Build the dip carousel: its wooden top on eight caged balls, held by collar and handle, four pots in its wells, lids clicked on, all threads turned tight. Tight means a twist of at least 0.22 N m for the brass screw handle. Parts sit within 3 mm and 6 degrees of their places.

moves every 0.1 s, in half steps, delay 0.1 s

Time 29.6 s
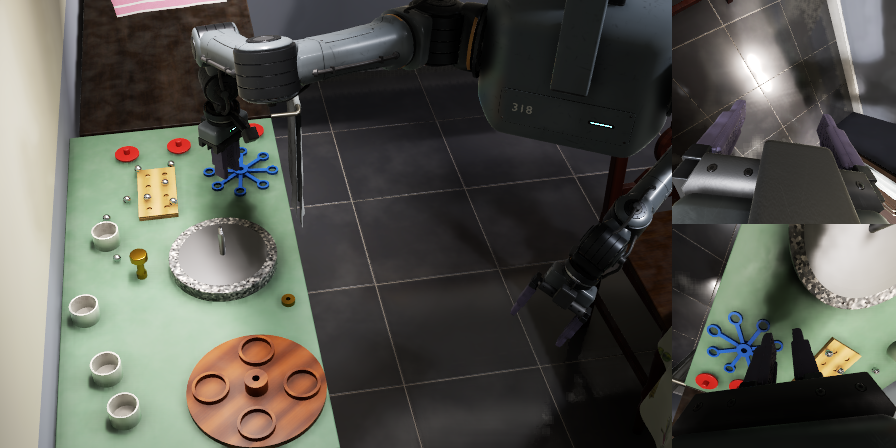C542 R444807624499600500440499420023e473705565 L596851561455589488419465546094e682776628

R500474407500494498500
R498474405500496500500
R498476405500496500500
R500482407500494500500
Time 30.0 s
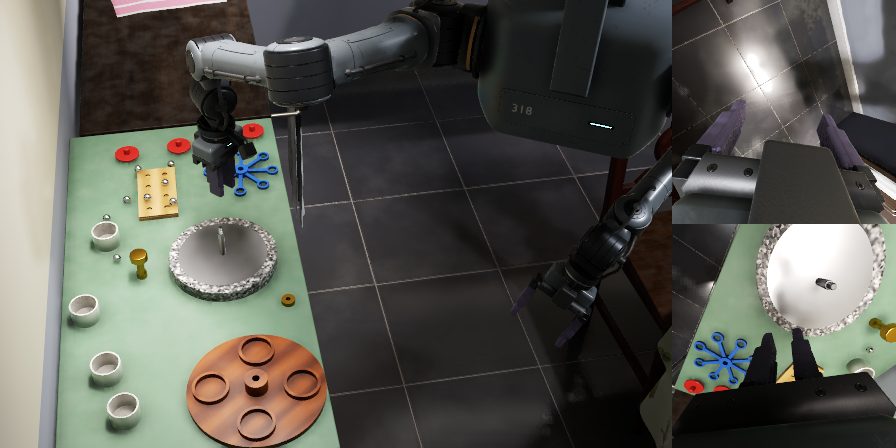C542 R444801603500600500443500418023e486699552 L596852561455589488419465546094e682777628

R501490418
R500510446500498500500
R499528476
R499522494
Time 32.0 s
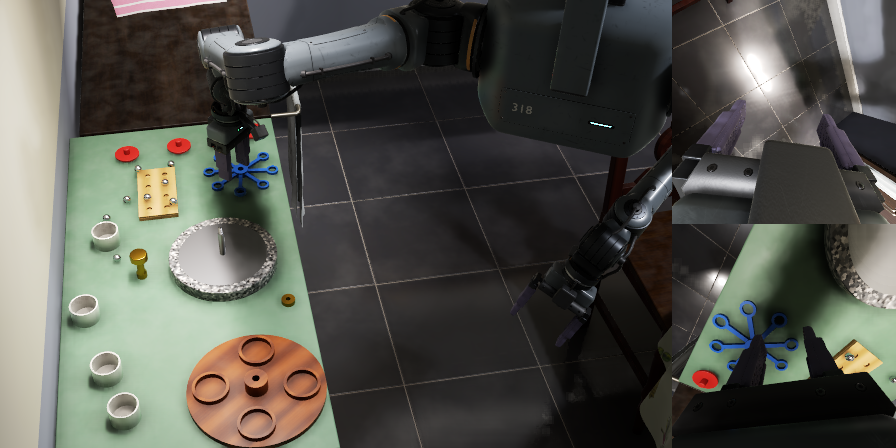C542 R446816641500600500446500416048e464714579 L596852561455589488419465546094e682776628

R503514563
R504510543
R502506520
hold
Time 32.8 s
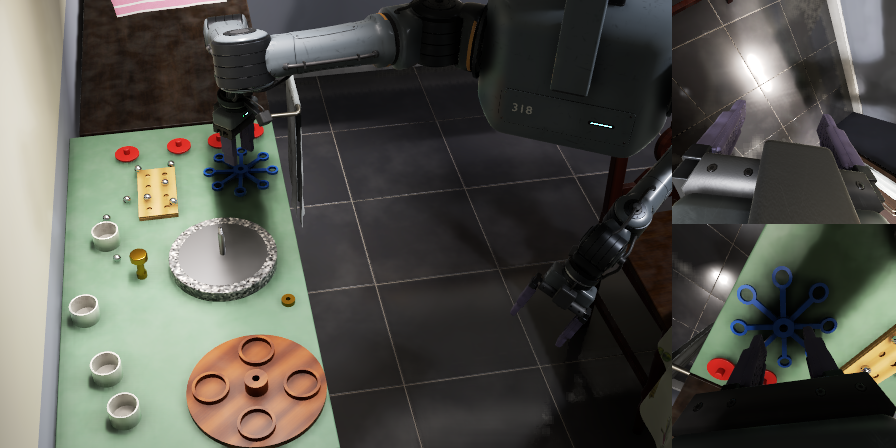C542 R447819653500600500446500416048e460718589 L595852561455589488419465546094e682776628

R500538500
R500532498
R500522498
R500512500
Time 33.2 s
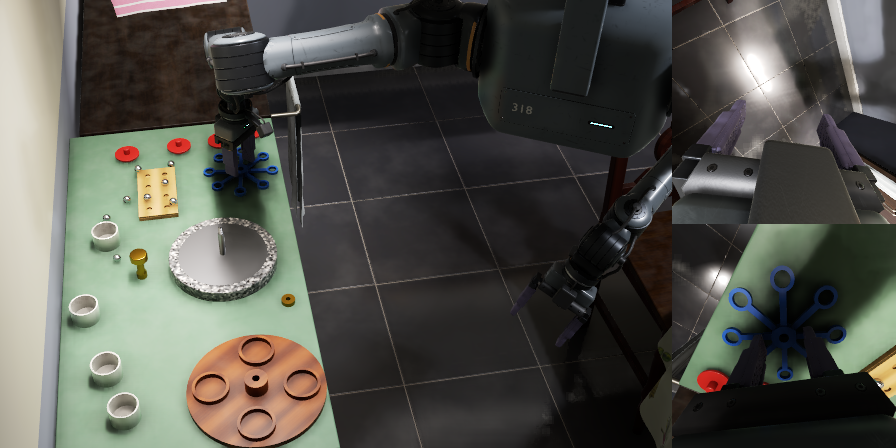C542 R447827653500600500446500416048e460720591 L596852561455589488419465546094e682776628

hold
hold
R500500500500500500475
hold
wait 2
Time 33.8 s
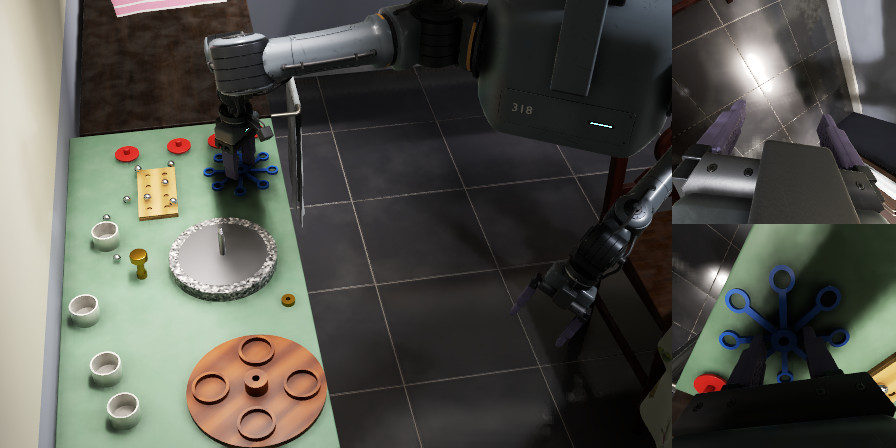C542 R447828653500600500446500416048e459721591 L596852561455589488419465546094e682776628

hold
hold
R500496500
R500482500
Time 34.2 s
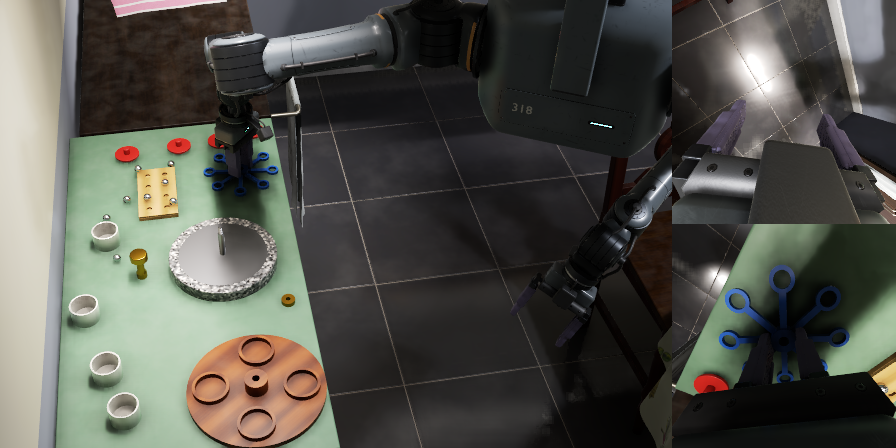C542 R447828653500600500446500416031e459721591 L596852561455589488419465546094e682776628

R500464496
R498446480500498500500
R496434459
R495440435498496500500
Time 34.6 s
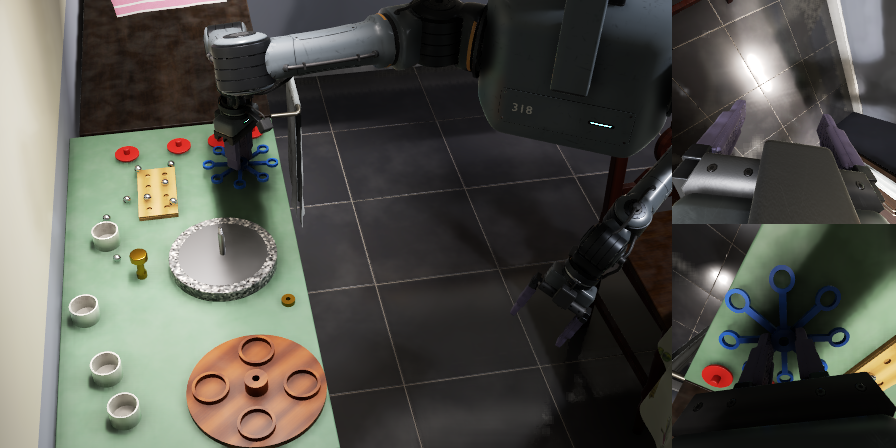C542 R447821652500600500446500416031e461718587 L596852561455589488419465546094e682776628

R496452419
R495464411500496498500e540466426
R494472407500494498500
R494474407500494500500
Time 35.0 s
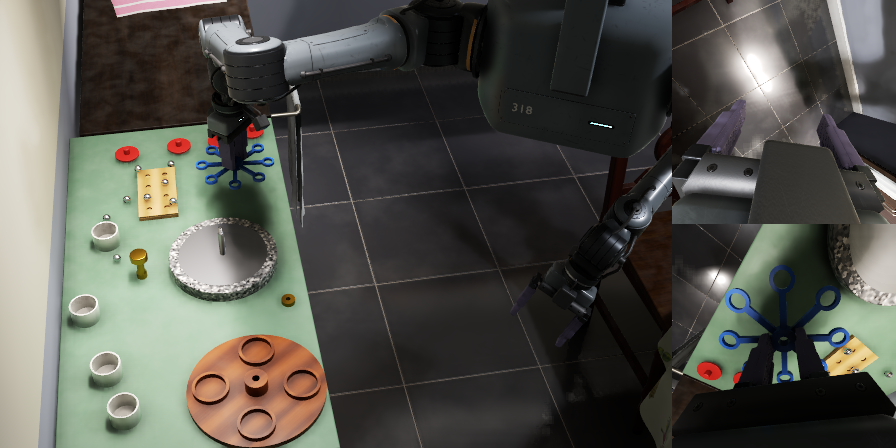C542 R446810635500600500449500414031e468711571 L596852561455589488419465546094e682776628

R496474405500494500500
R494474405500494500500
R494474407500496500500
R494474407500496500500
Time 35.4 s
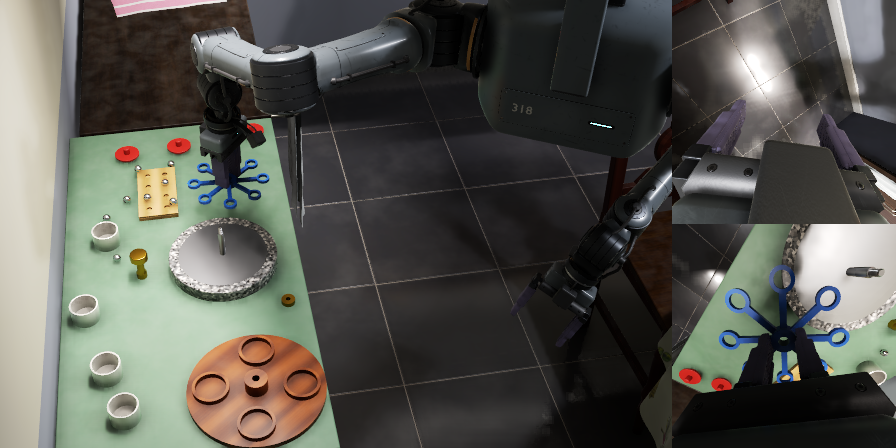C542 R445804613500600500453500412031e480705556 L596852561455589488419465546094e682777628

R494476405498494500500
R496482407e552476465
R495490417500498500500e545482473
R496510445500498500500e526502481
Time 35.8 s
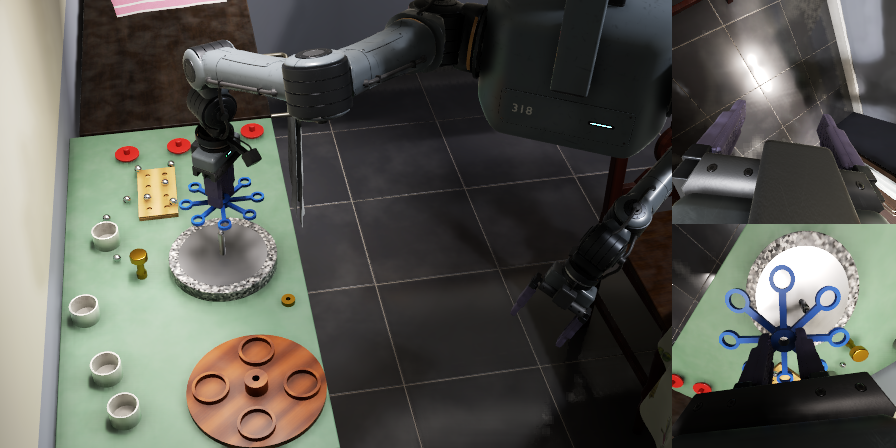C542 R444798590500600500456500410031e495699545 L596852561455589488419465546094e682777628

R499526476500498500500e505514492
R499522494
hold
R500500500
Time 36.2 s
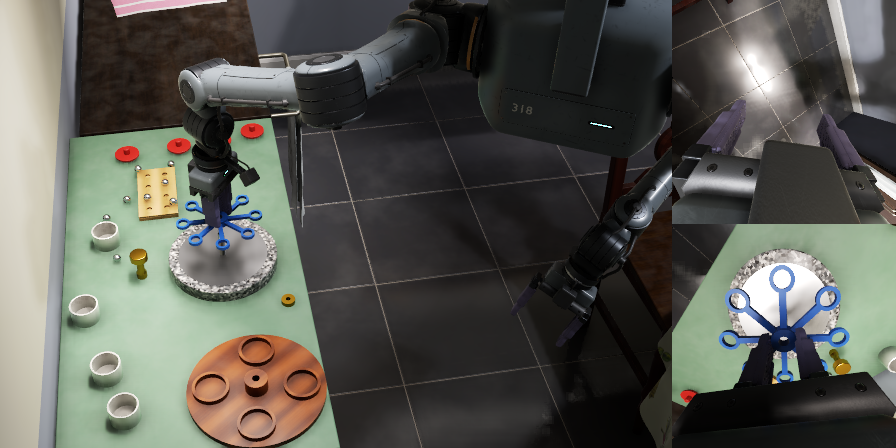C542 R443802585500600500457500410031e496701544 L596852561455589488419465546094e682776628

hold
R500502500
R500512500
R502522502
R502524502
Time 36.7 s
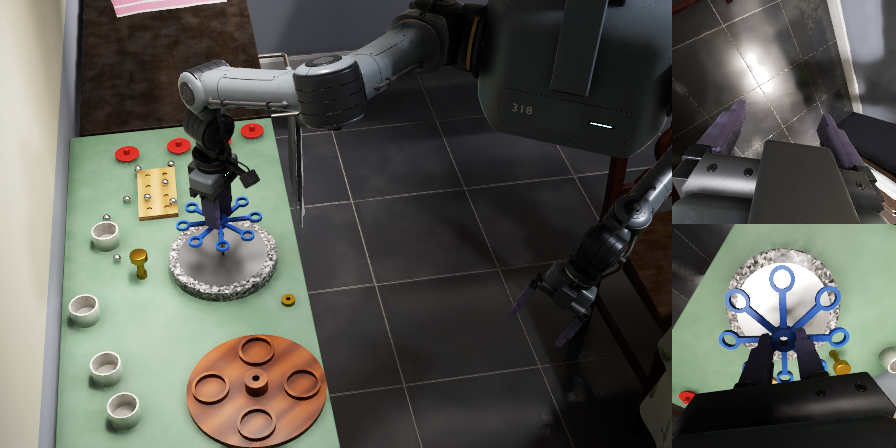C542 R444804585500600500457500410031e495703544 L596852561455589488419465546094e682777628

R500524500
R500522500
R500520500
R500524500
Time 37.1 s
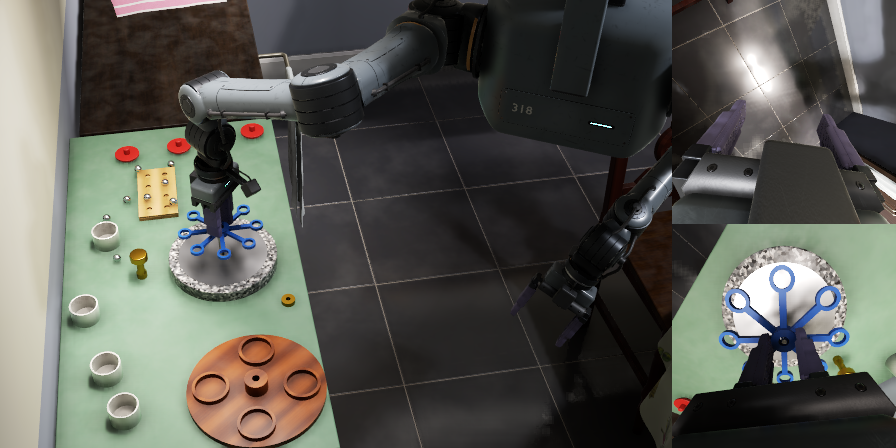C542 R444808585500600500457500410031e495706544 L596852561455589488419465546094e682777628

R500532500
R500536500
R500536500
R500532500
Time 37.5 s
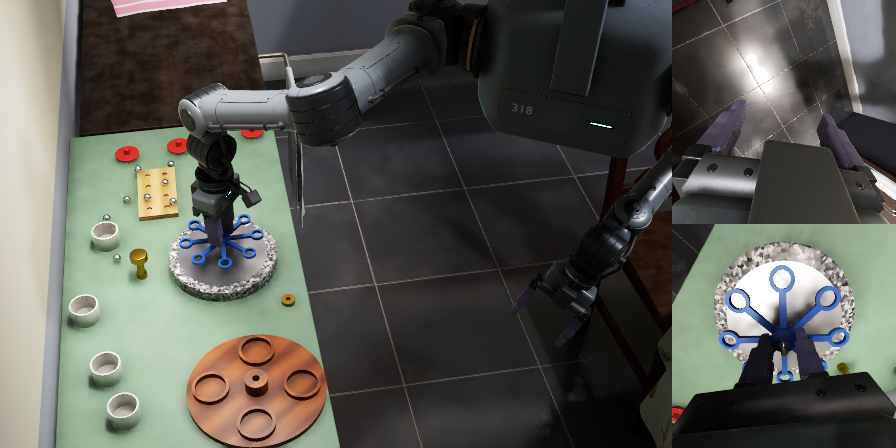C542 R444816585500600500457500410031e493712544 L596852561455589488419465546094e682777628

R500526500
R500518500
R500510500500500500512
R500504500
